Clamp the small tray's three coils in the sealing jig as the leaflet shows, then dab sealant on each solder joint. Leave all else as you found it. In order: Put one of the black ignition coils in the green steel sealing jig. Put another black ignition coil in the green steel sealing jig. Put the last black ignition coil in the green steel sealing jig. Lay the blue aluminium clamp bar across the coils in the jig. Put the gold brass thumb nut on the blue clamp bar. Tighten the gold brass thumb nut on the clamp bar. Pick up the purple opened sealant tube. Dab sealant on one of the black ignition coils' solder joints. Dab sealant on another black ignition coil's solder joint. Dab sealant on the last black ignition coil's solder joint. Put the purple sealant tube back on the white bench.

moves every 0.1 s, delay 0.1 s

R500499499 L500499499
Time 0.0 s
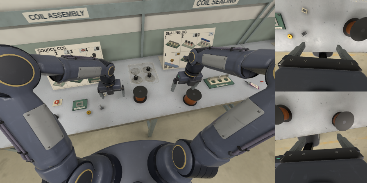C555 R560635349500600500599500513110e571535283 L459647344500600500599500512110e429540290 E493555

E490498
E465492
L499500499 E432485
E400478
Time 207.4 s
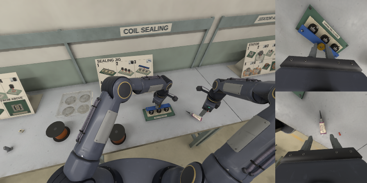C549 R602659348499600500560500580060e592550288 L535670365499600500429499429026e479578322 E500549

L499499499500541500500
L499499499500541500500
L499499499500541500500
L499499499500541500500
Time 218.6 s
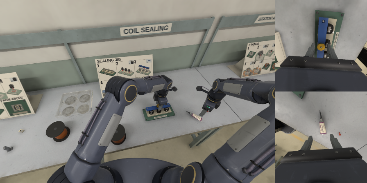C549 R602659348499600500560500580060e592550288 L535670365499600498521499402041e484575318 E500549

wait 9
L499499499500496500500
L499499499500485500500
L499499499500474500500
L499499499500469500500
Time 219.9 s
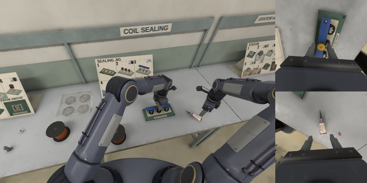C549 R602659348499600500560500580060e592550288 L535670366499600498534499406041e485575318 E500549

L499499499500468500500
L499499498500469500500
L500499498501472500500
L500499499501483500500
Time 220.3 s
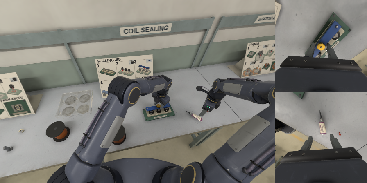C549 R602659348499600500560500580060e592550288 L535670365500600498573499431041e487574316 E500549

hold
hold
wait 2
L498499499
hold
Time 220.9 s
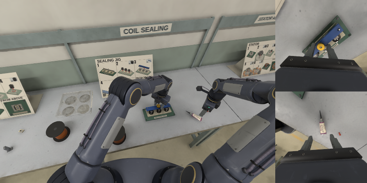C549 R602659348499600500560500580060e592550288 L535670366500600499579499439041e488574315 E500549

hold
hold
L499499500500500499460
hold
hold
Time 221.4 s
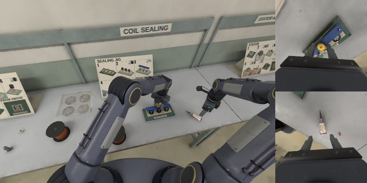C549 R601659348499600500560500580060e592550288 L535670366501600499579499438041e487574315 E500549

hold
hold
L499499499
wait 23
L499499499500501500500
L499499499500505500500
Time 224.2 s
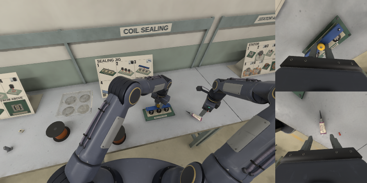C549 R602659348499600500560500580060e592550288 L535670366501600498579498438026e487574315 E500549

L499499499500510500500
L499499499500511500500
L499499499500508500500
L499499499500506500500
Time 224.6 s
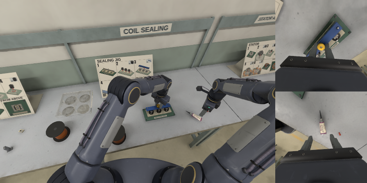C549 R601659348499600500560500580060e592550288 L535670366501600498572498431026e487574316 E500549

L499499499500505500500
L499499499500504500500
L499499499500504500500
L499499499500505500500
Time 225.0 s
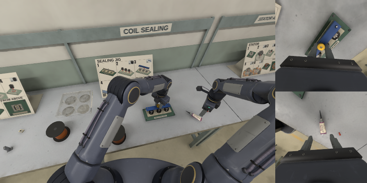C549 R601659348499600500560500580060e592550288 L535670366501600498568498426026e486574316 E500549

L499499499500505500500
L499499499500504500500
L499499499500504500500
L499499499500504500500
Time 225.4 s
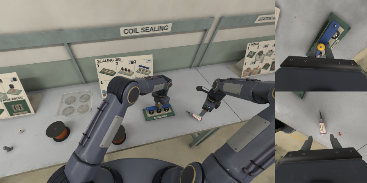C549 R601659348499600500560500580060e592550288 L535670366500600498563498423026e486574317 E500549

L499499499500505500500
L499499499500505500500
L499499499500504500500
L499499499500504500500
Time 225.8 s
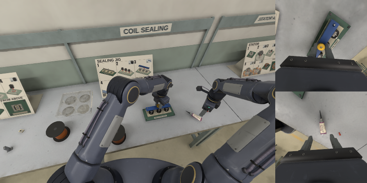C549 R601659348499600500560500580060e592550288 L535670366500600498559498419026e486575317 E500549

L499499499500505500500
L499499499500505500500
L499499499500504500500
L499499499500505500500
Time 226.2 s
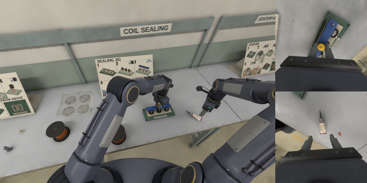C549 R602659348499600500560500580060e592550288 L535670366500600498554498416026e486575317 E500549

L499499499500508500500
L499499499501511500500
L499499499501512500500
L499499499500512500500
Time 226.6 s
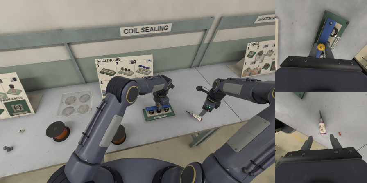C549 R602659348499600500560500580060e592550288 L535670366500600498546499411026e485575317 E500549

L499499499500512500500
L499499499500511500500
L499499499500508500500
L499499499500506500500
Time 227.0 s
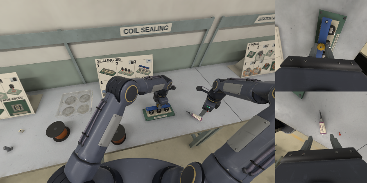C549 R602659348499600500560500580060e592550288 L535670366499600498533499405026e484575318 E500549

L499499499500505500500
L499499499500504500500
L499499499500504500500
L499499499500505500500
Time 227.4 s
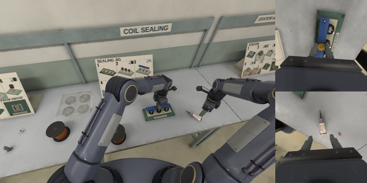C549 R602659348499600500560500580060e592550288 L535670366499600498526499403026e484575318 E500549

L499499499500505500500
L499499499500504500500
L499499499500504500500
L499499499500505500500
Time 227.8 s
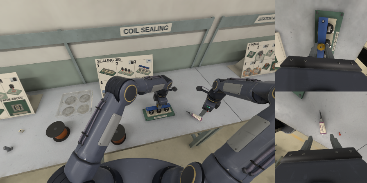C549 R602659348499600500560500580060e592550288 L535670365499600498520499402026e484575318 E500549

L499499499500505500500
L499499499500499500500
hold
hold
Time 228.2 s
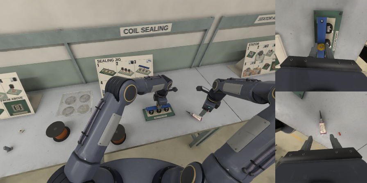C549 R602659348499600500560500580060e592550288 L535670365499600498516499401026e484576318 E500549

hold
hold
L499499499500499500515
hold
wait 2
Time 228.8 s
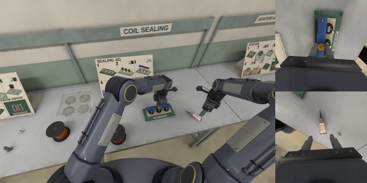C549 R602659348499600500560500580060e592550288 L535670365499600498518499402026e484576318 E500549

hold
hold
hold
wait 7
R499503499502500503503 L499488499501500499500
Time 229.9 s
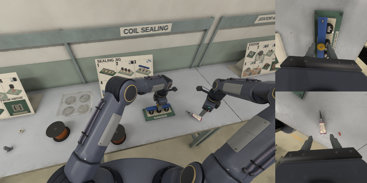C549 R602659348499600500560500580060e592550288 L535670365499600498518499402041e484576318 E500549

R499507499505499507494 L499478499501499499497
R500511499507498510500 L497478499499494498507
R501513500509498512488 L494485498497488498505
R501515501510498513500 L488491498496484498500
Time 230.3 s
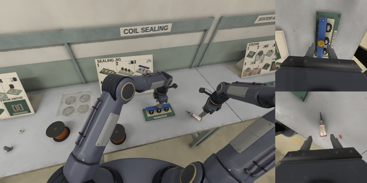C549 R602663348488599507558501581063e596552287 L534663366501600498524498403041e482572317 E500549

R501515500510498514484 L484493498495483499505
R501515500510499514500 L482495499495483498505
R501514500510499514500 L483496499496484498505
R500512499509498513500 L485498499496484497500
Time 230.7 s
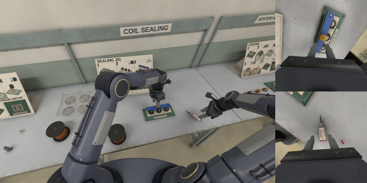C549 R602669349469593520556501583047e606559282 L528661365505600492547491412028e477569318 E500549

R500509499508498511497 L488499499496484495500
R500507499506499508507 L489500499496484495500
R500504500505500505500 L490499499497485494496
R500502500 L489499499497485494500
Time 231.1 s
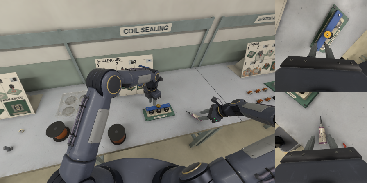C549 R603673349455585529555500584044e616568278 L524661365513598488565483426024e471566319 E500549

L489500499497485494500
R499499499500500500500 L490501499496484494500
L490500499496484494495
L490500499496484494500
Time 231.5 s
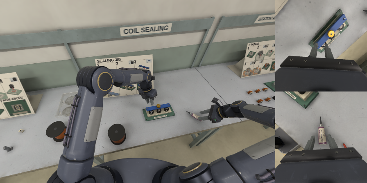C549 R603674349454584530555500584044e617570277 L519661365525596488578473444019e464564319 E500549

L490500498497485494500
L490501499497484494500
L490501500497484495496
L490501499496485495500
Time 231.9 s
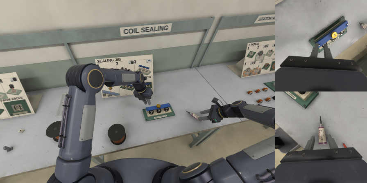C549 R603674349454584530555500584044e617570277 L515662365535593491586464465015e457562319 E500549

L490501499496485494500
L490502499497485494500
L489503500497484494495
L489505500498484493500
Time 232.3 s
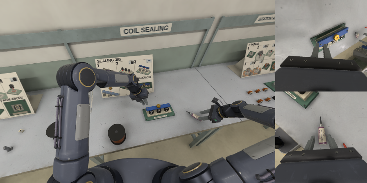C549 R603674349454584530555500584044e617570277 L512663365544589495588455487009e450561318 E500549

L489508500499486492500
L489510500500487492500
L490511500501488493500
L492509499501491495500
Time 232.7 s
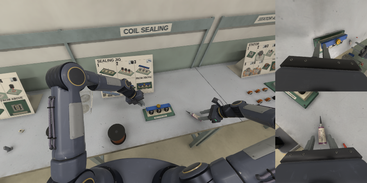C549 R603674349454584530555500584044e617570277 L507667366554584504584446505009e442562319 E500549

L494507499500494497500
hold
hold
hold
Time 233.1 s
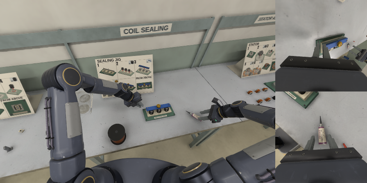C549 R603674349454584530555500584044e617570277 L506669366557582508581443512009e437564320 E500549

R498500500
R497502500
R497504501
R497506502
R496506502
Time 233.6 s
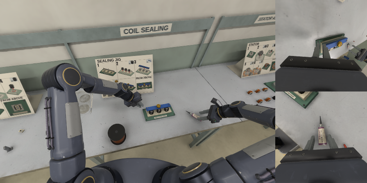C549 R603675349454584530555500584044e618570277 L505669366557582508581443511009e437564320 E500549

R495506502
R495506502
R496506502500500500500
R497506502
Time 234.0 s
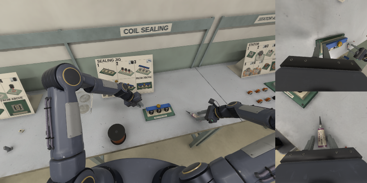C549 R601678350454584530555500584044e618573279 L505669366557582508581443511009e437564320 E500549

R497505501
R497503500
R498501500
hold
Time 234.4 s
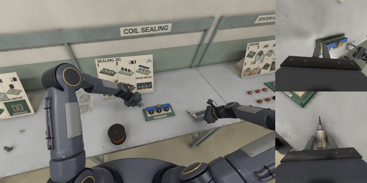C549 R600681351454584530555500584044e619575281 L505669366557582508581443511009e437564320 E500549

R499500499
hold
R499499499
R499498499500500500497
R499498499500500500509
